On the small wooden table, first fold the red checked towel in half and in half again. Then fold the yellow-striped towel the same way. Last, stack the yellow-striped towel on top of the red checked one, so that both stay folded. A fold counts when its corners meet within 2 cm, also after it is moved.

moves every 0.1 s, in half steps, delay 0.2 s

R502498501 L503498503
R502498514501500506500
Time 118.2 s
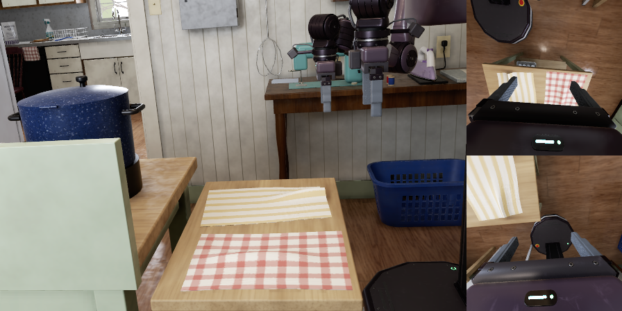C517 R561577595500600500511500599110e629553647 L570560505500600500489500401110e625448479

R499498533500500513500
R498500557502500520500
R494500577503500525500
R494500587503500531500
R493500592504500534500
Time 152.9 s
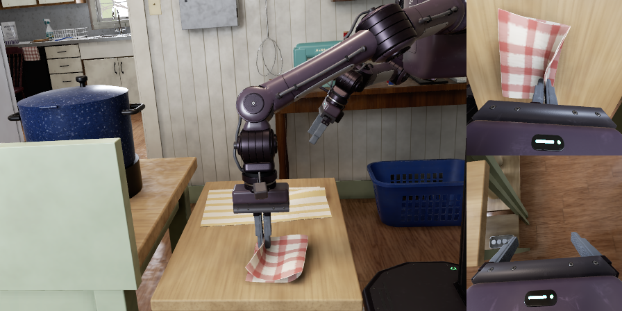C517 R556611642444583506511500599110e646571708 L508623483500600499401501511003e575521497

L489486504
L493474505501500506500
L499460507501500508500
L513448518501500511500
L524444537502500517540
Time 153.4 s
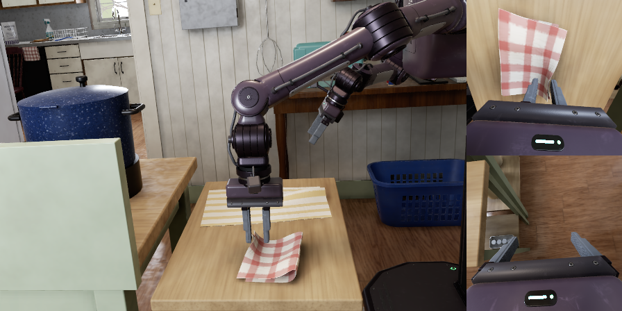C517 R556612642444583506511500599110e646571708 L505619484498600499401498512033e574520498

L536460552502498522540
L543480565504498524540
L551496577504500521540
L555502585502500517528
L559506586503498515500
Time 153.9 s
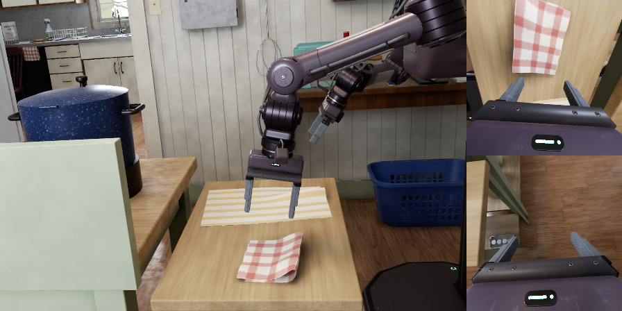C517 R557611642444583506511500599110e646571708 L514610496480598501403480510090e593515482

L561506587503500515500
L561506584503500515500
L559506586503500515500
L559506586502500514500
L559506586502500514500
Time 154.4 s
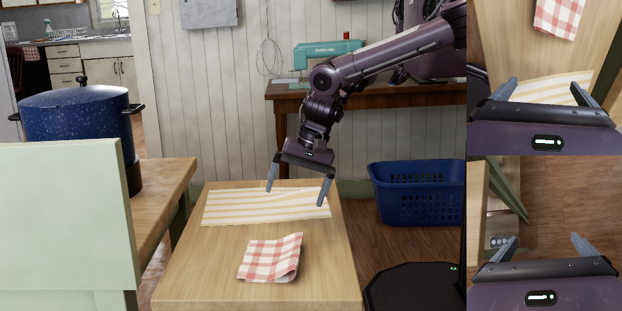C517 R556611642444583506511500599110e646571708 L529612519465594502407465509110e607516475

L561506584503498515500
L559506583503498515500
L557506582502500517500e473510509
L553506578502500520500e467512512
L536508557502500517500e480520509
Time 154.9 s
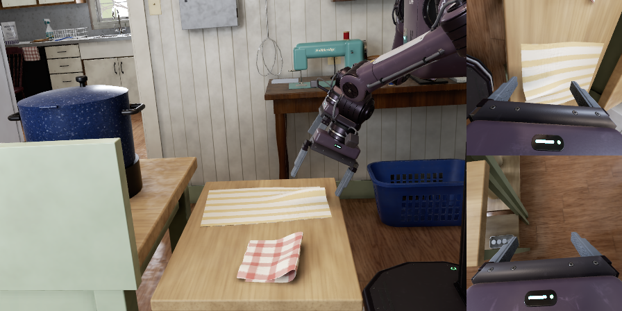C517 R556611642444583506511500599110e646571708 L545614542452588503413452507110e607519475

L525512536502500514500
L517512527502500514500
L516512525502500514500
L516512525502500514500
L511520519502500514500e455540531
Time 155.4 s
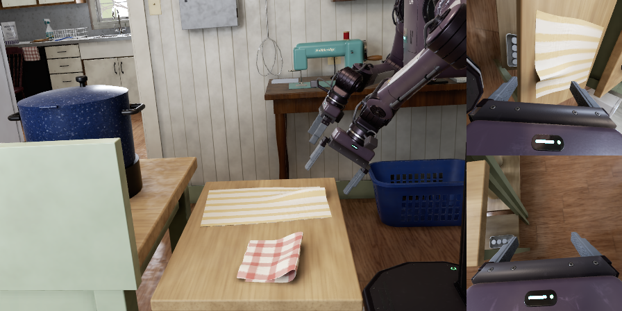C517 R556611642444583506511500599110e646571708 L553617555440580504421440506110e602524478

L504532514502500514500e453554539
L502538510502500517500e451562548
L501538508502500517500e462566551
L498536506502500517500e483566543
L497530503500500516500e496554530
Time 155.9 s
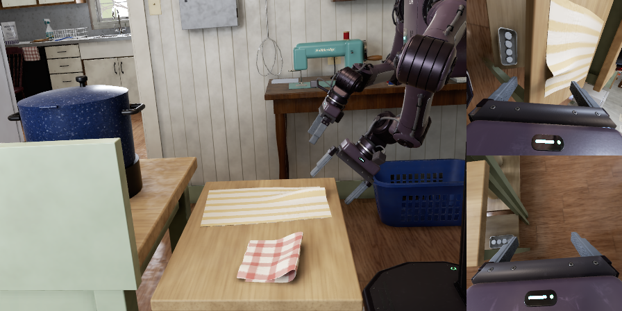C517 R556612642444583506511500599110e646571708 L556625559430571505429430505110e591536487

L499514502e502530517
L500502500500498503500
hold
L502498501
L502494501
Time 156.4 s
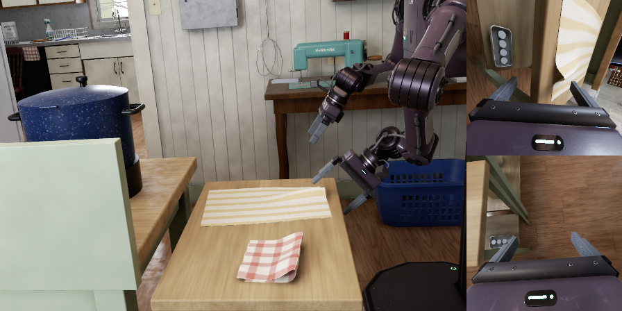C517 R556611642444583506511500599110e646571708 L555631560424565505435424505110e589547493

L504482501499500494500e512482479
L504470498500500487500
L505458491500500484500
L504446488499500482500
L504452485499500482500
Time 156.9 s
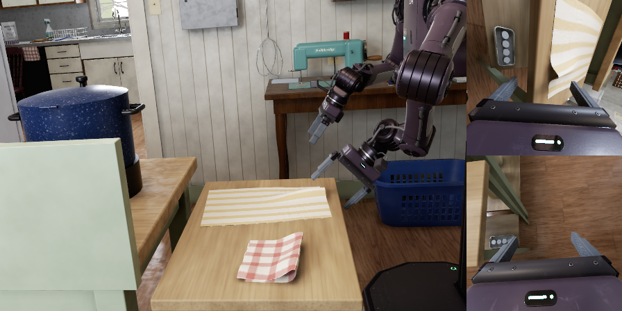C517 R556612642444583506511500599110e646571708 L555626559429570505430428505110e591543490

L500466477500500484500
L500478472498502486500
L499480469500502484500
L499482466498502483500
L495488455498502478500
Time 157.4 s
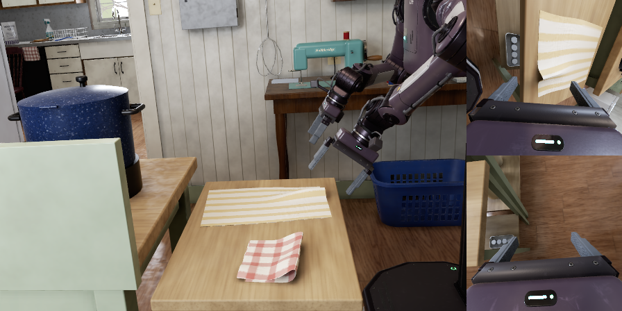C517 R556611642444583506511500599110e646571708 L555616554440580505420440506110e606526477

L491492441496504473500
L487494423496504473500
L483494412496504476500
L481492408496504476500
L480490410498504478500
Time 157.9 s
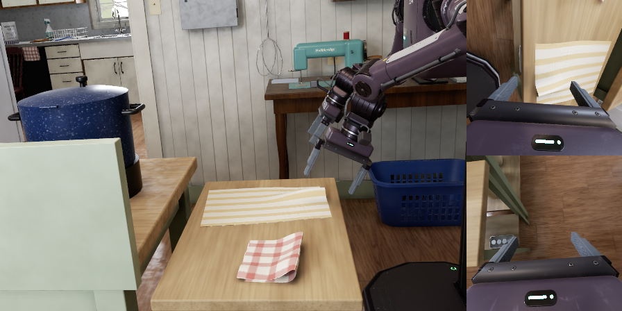C517 R556612642444583506511500599110e646571708 L551613537458591504410458509110e614519474

L478490408496502479500
L480492410496504479500
L479490411496504479500
L477490410496504479500
L480490410496504479500
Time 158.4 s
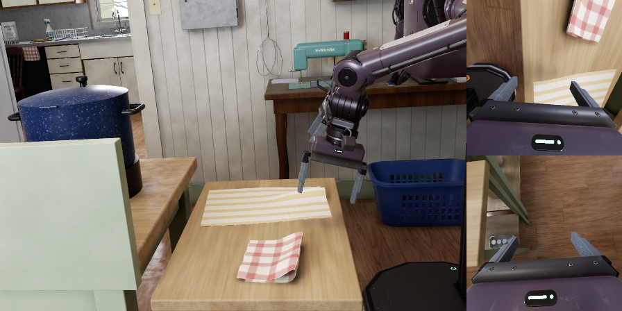C517 R556611642444583506511500599110e646571708 L546611512478597503403478513110e619516472

L480492413495504478500
L482494427494504475500
L485498439496504473500e433508520
L484508431497502482500e441504519
L480516420496502489500e451504520
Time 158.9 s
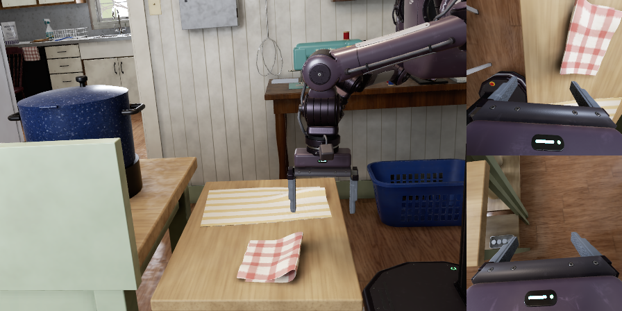C517 R556611642444583506511500599110e646571708 L540609489500600500402500517110e610518474

L485524426498500493500
L488526442498500496500
L493524458498500496500
L496520473498500496500
L500518487
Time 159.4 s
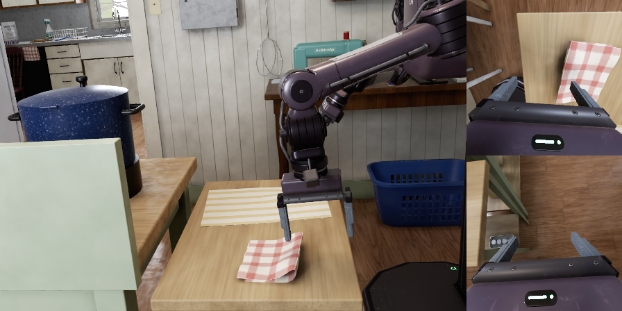C517 R556611642444583506511500599110e646571708 L535615471510600499402510519110e597520480

L508516496
L513514500
L514512498
L513510500
L513510500
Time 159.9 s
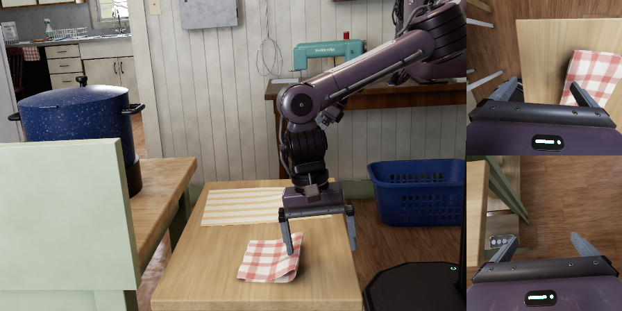C517 R556611642444583506511500599110e646571708 L536620468511599498402511518110e594522481

L511508499
L511506499
L507504501
hold
hold
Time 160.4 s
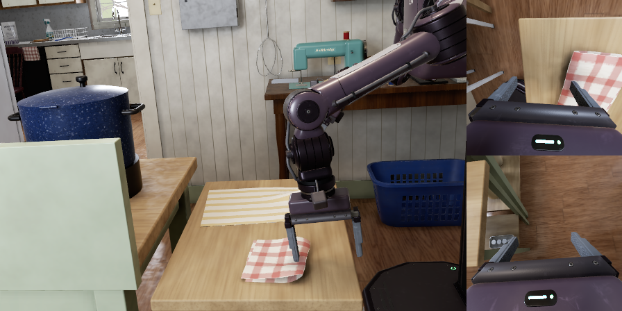C517 R556611642444583506511500599110e646571708 L539623467511599498402511518110e596522480

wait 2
L505482504500500503500
L505464507499500507500
L508448522500498513500
L511444537502496517500
L513460551502496522500
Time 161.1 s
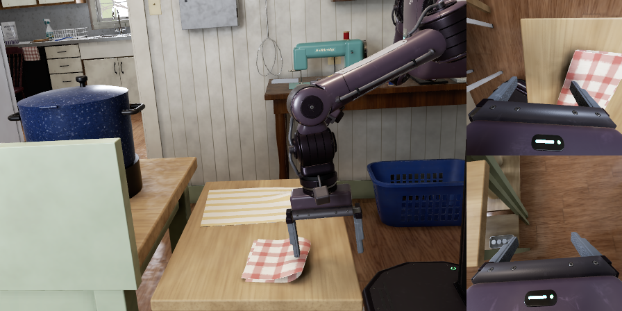C517 R556612642444583506511500599110e646571708 L539620468509600498402509518110e600521478

L513480564504496527500
L516492579504496524500
L518500589503498518500
L519504595503498515500
L519504597502498517500
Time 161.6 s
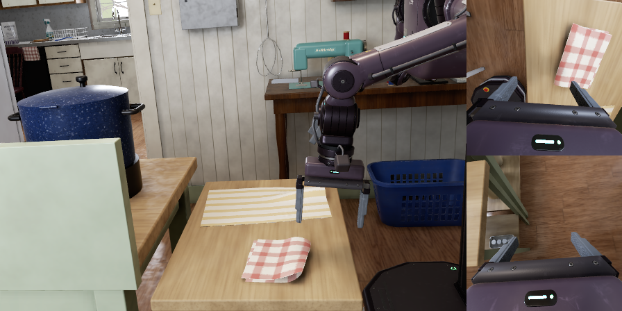C517 R557611642444583506511500599110e646571708 L542611482488599500402488514110e619516472

L521502596502498517500
L521502596503498515500
L519504595503498515500
L518502596503498518500
L519502595503498518500
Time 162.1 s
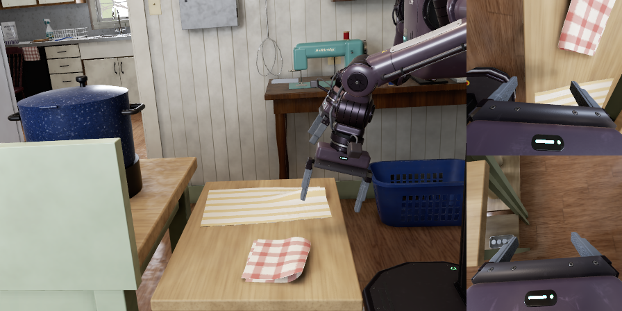C517 R556611642444583506511500599110e646571707 L547613508473596502404473512110e624515472

L521504596502498517500
L519504595502498517500
L517502593502498517500
L518502589502496520500e445524515
L516504579504496521500
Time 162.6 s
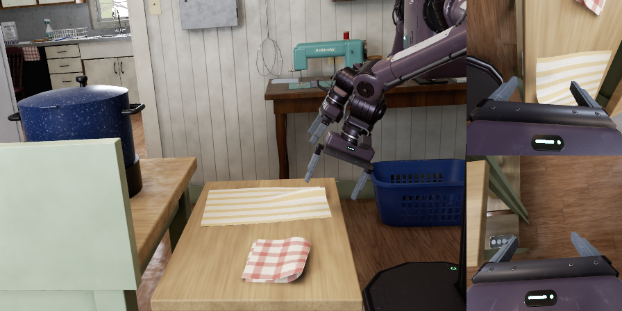C517 R556611642444583506511500599110e646571707 L552614534458591503410458509110e617518473

L511508557502498520500
L509516540502500517500
L505516532502500514500
L503516531502500514500
L503522528502500517500
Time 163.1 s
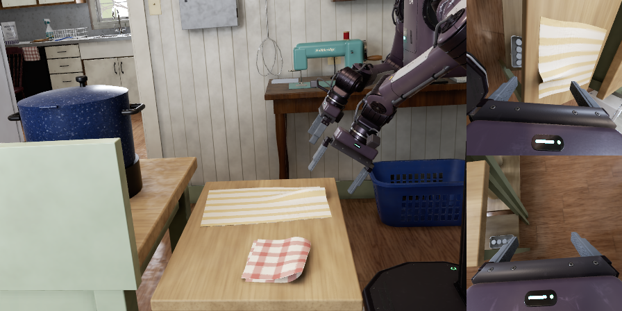C517 R556611642444583506511500599110e646571708 L555616553443582504418442506110e606525476

L499534517502500517500
L496542512502500517500e451562548
L494540511501500518500e467566545
L498536506501500518500e486562537
L499524502502500514500e500544523
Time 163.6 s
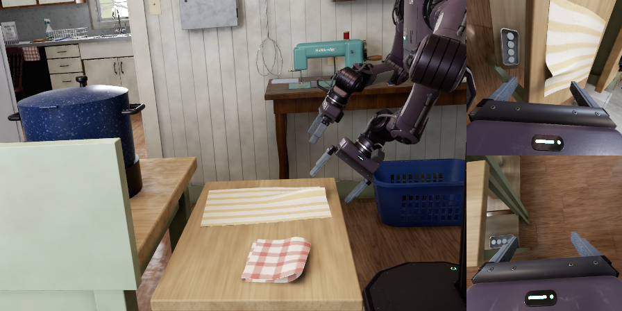C517 R556612642444583506511500599110e646571708 L555625559432573505427432505110e595538485

hold
hold
L500498500500498500500
L500498500
hold
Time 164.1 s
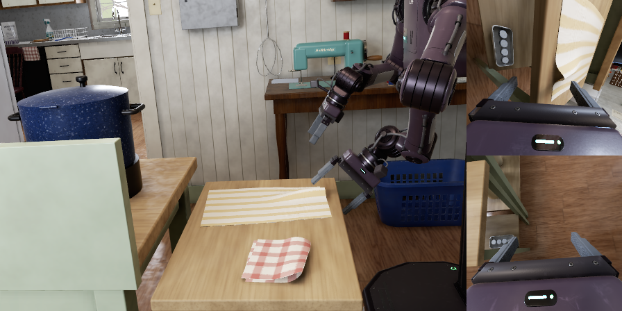C517 R556611642444583506511500599110e646571708 L555630560426567505433426505110e593547490

L502504501500500503500
L500516500501500506500e511520506
L500526500e520526503
L501530498e522524502
L503524500e516518503
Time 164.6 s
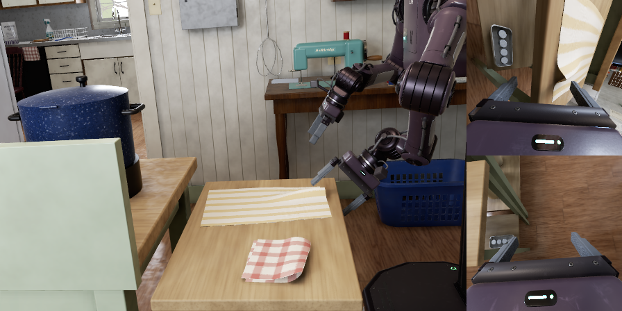C517 R556612642444583506511500599110e646571708 L554632560425565505435424504110e594549491

L502514501
L507508503
L521504509500502500500
L534504515500504500500
L542504518500504500500e518526509
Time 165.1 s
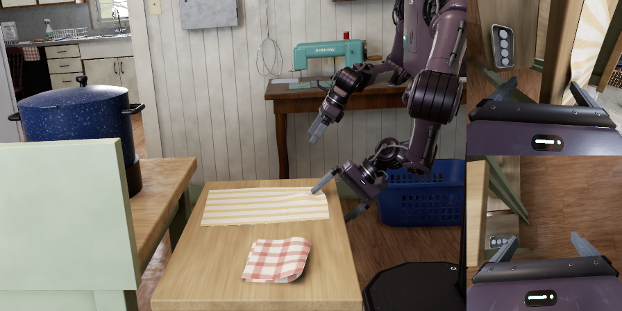C517 R556611642444583506511500599110e646571708 L555638560424565505435424504110e597554492

L545504521498504499500e529530508
L545502521498504499500e532530508
L543502519e531528507
L537502517500502497500e532524505
L524498514500502497480e527516501
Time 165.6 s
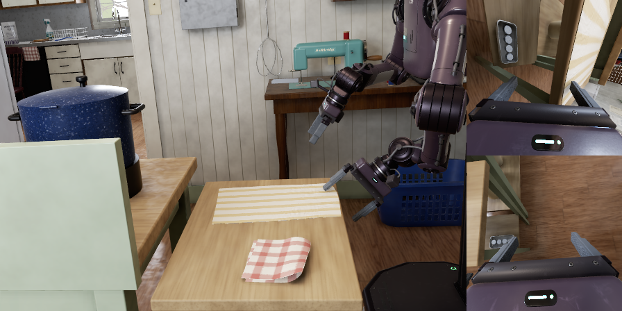C517 R556611642444583506511500599110e646571708 L564638565423564507437423506110e603561495

L507492508e515504497
L492486504501500498460e506494492
L486482502500500500500e505492491
L486480502500500500460e508492491
L489482501500500500465e508494491
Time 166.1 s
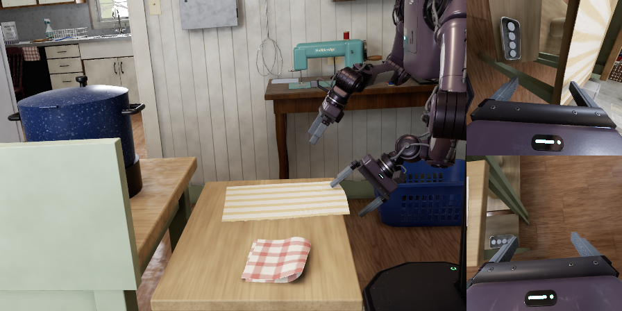C517 R556612642444583506511500599110e646571707 L568636568424564508436423507099e608564495

L492484501498500499460e503494493
L492486501498500499473
L492488501500500497472
L494490501
L497490500498502496482
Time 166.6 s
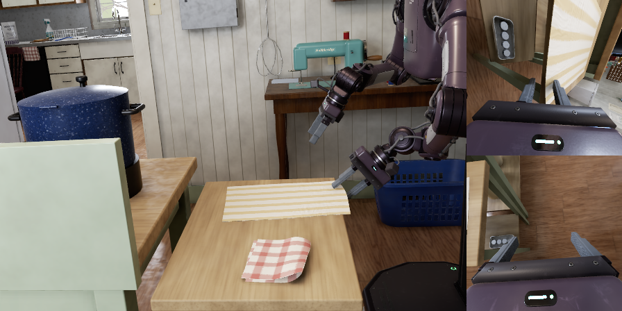C517 R557611642444583506511500599110e646571708 L563630568423563508437422506032e609562493

L494486501
L487486500
L490494500
L490492500
L492490501
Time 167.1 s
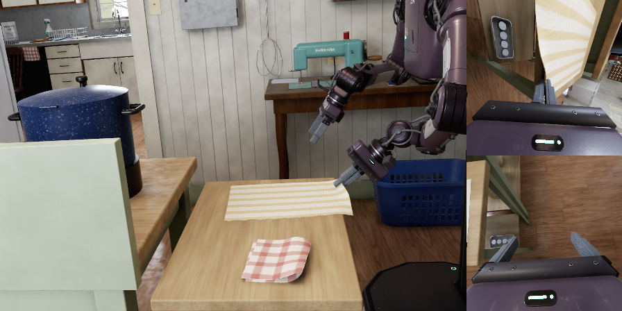C517 R557611642444583506511500599110e646571707 L562626568424565508436424508002e609560491

hold
hold
L500498500
hold
hold
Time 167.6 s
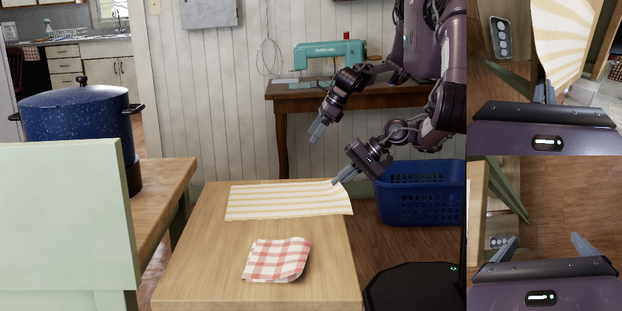C517 R556612642444583506511500599110e646571707 L560625568424565508436424507002e608560491

hold
hold
L503500500
hold
hold
hold
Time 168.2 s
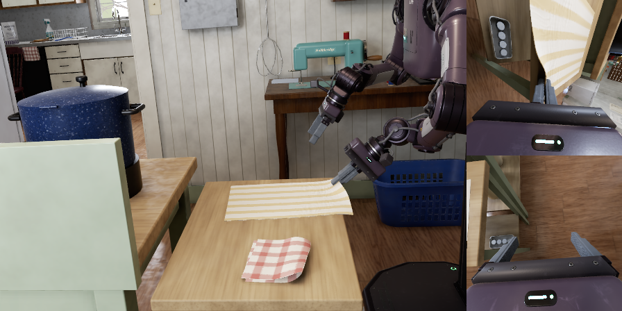C517 R556612642444583506511500599110e646571708 L561625568424564508436424507002e608560491

L500498500501500493500
L497496500501498483500
L496496502500498477500
L497496503500500477500
L497494503500500477500
L498494506501500480500
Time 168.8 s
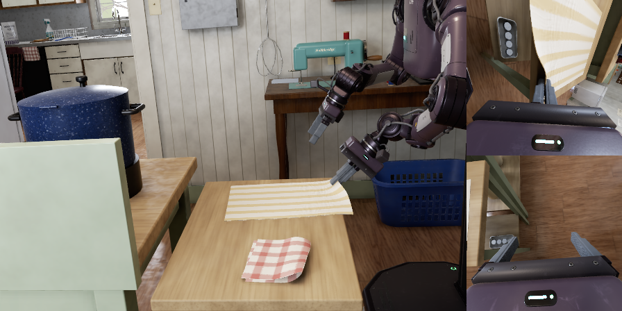C517 R556612642444583506511500599110e646571708 L560625568431572507428431506002e607555488

L500496500500500484500
L503496505501502486500
L502498504500502484500
L503498500498500483500
L501498498498500483500
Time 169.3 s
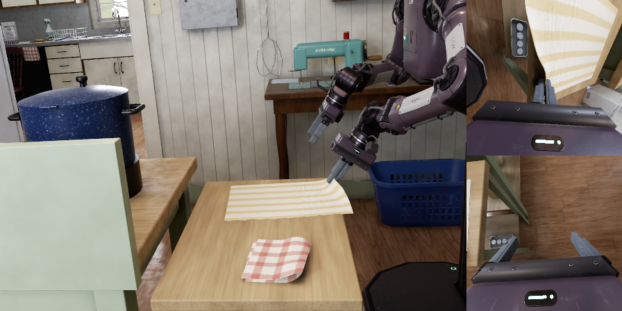C517 R556612642444583506511500599110e646571708 L558623569444582508418443506002e611548483

L498498496499500482500e511560537
L497500495499500482500
L498498496498498480500e480554548
L497498500499500479500e442520538
L495496503499500476500e404476521
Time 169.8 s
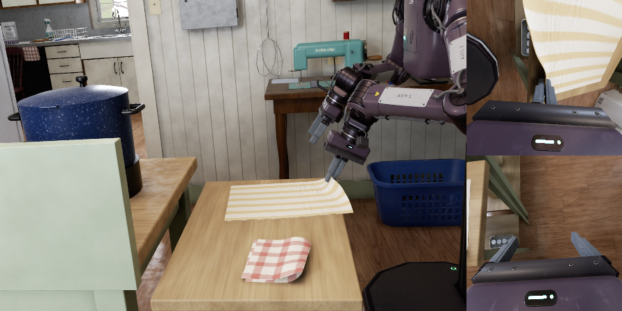C517 R556612642444583506511500599110e646571708 L557623569457590508410457506002e615560489

L496496499498500473500e390442509
L494494495498500468500e396428509
L494494495498498465500e408426516
L491492498497498462500e420430523
L487490500499500463500e431436529
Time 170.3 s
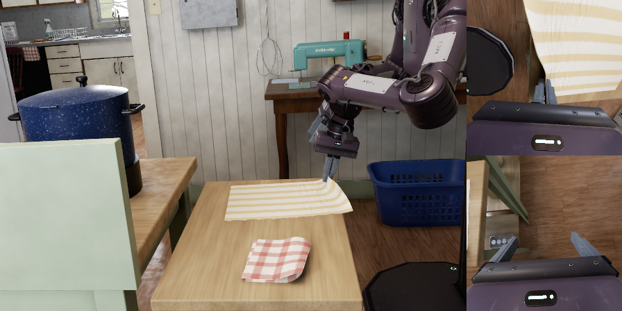C517 R556612642444583506511500599110e646571708 L556622569480598507402479506002e593553495

L484486500499500463500e437442534
L482486501499500463500e440442539
L476484501499500463500e440444552
L463480501498500468500e444444560
L434472499498500486500e455438553
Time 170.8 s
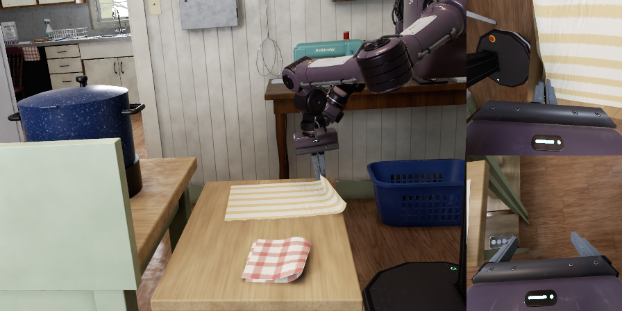C517 R556612642444583506511500599110e646571708 L551619568515599504401514505002e574536502

L406466496501500506500e465432544
L395462490502500520500e476428530
L394464485501500524500e486440524
L392470485501500524500
L389484491501500521500
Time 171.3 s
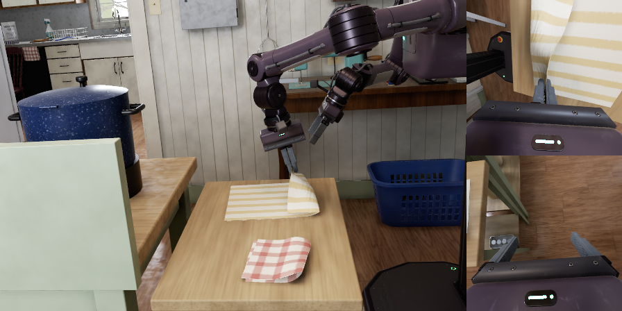C517 R556612642444583506511500599110e646571708 L531612567522597504403522505002e563518515

L395510506499500520500
L405536519501500518500
L430554523500500513500
L454562522
L475556518500500503500
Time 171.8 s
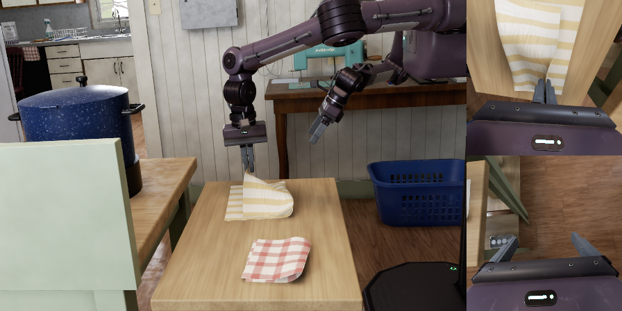C517 R556612642444583506511500599110e646571708 L502612567503600505400503505002e559516527

L487542513
L498522506
hold
hold
hold
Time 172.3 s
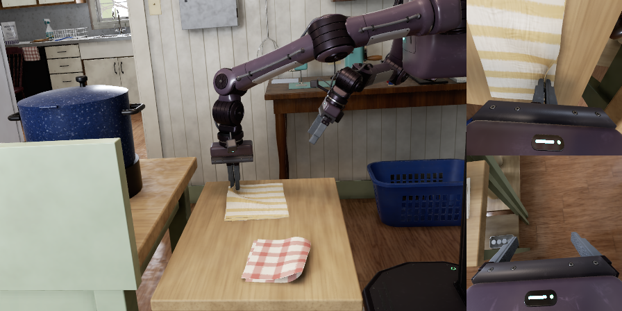C517 R556612642444583506511500599110e646571708 L494624571501600505400501505002e557525541

hold
L503498500500500500538
L501498498
L498496499
L496496499
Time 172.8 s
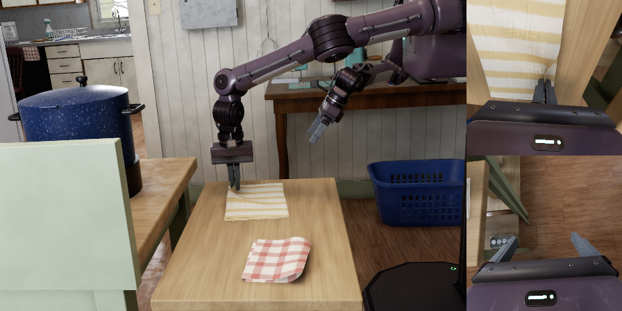C517 R556612642444583506511500599110e646571708 L494624571501600505400501505002e557525541

L493494499
L491492498
L490488500
L494476501499506502500
L501464496499512502500
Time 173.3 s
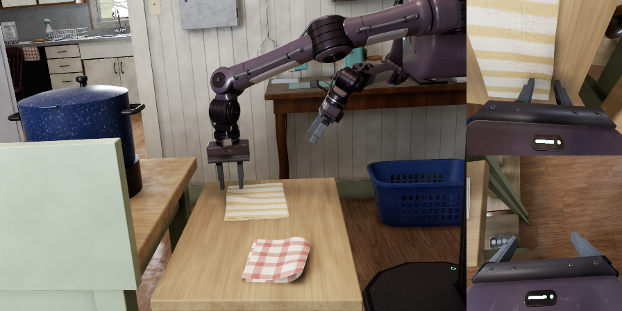C517 R556612642444583506511500599110e646571708 L491623571501600505400501505040e557526545

L503452480500518500500
L506446467498524499540
L508460461497530500500
L510480462496534499500
L508492471497536497500
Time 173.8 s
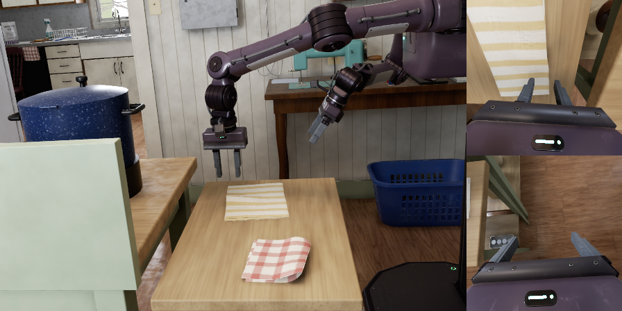C517 R556611642444583506511500599110e646571708 L490612567501600504402500521040e556519541

L506494479497536497500
L507498482496534499500
L506500479497534500500e500488500
L509500469497534500500
L513500459497534500500
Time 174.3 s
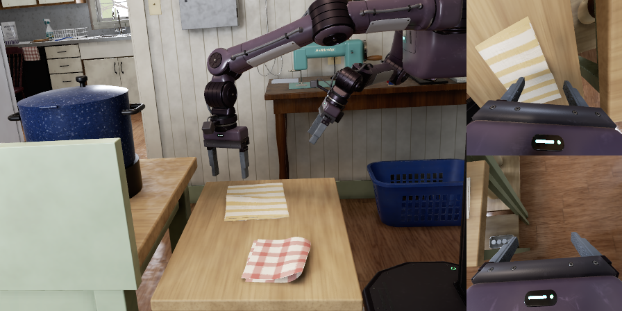C517 R556612642444583506511500599110e646571708 L491611560503600499415503552080e556515538

L511502455497534497500e501506483
Re501504496 L511504455497536497500e503508484
L511502458497536500500e503502480
Re496494499 L511502458497534500500e505500478
L512506456496534499500e506506479
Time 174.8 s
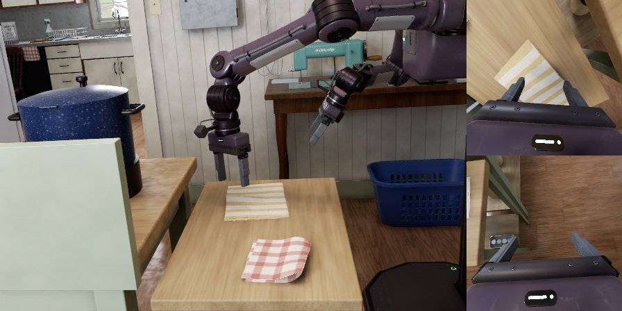C517 R556611642444583506511500599110e646572707 L493611549503600496437505578080e557513532

L509502456496534499500
L507498459497534500500
L512502463498534499500e506504479
L508500471497534497500e501508486
L506502479496534499500e500508490
